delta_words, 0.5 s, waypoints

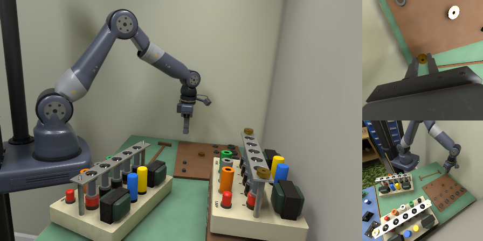R 48 374 1111, 0 100 0, -8 0 -100, 25. Base. Camera 1255, 2 29 96, 100 -7 0

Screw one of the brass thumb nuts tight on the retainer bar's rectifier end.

R left 77 up 64 near 173 ccw 29 close 6 B500500500
